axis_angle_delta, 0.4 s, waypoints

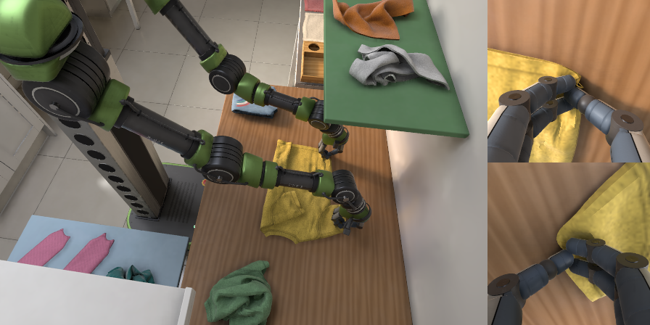R 771 -222 816, 0 0 -100, -96 28 0, 0, tips 0 -4 140, 12 6 144, -12 7 144. L 717 53 818, 1 0 -100, 100 3 1, 0, tips 0 4 144, 12 -2 146, -12 0 145. Base. Camera 479 -593 1766, -7 51 -86, 99 14 0

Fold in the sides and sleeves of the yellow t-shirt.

right position: -0.9 0.0 2.1; thumb: 0.0 1.2 -0.6; index: 0.0 -1.1 -0.4; middle: 0.0 -1.1 -0.5
left position: -0.4 0.1 1.0; rotation: 0.21 0.96 0.21 0.1; thumb: 0.0 -2.3 -1.4; index: 0.0 1.9 -1.0; middle: 0.0 1.7 -1.0
base: 0.0 0.0 0.0
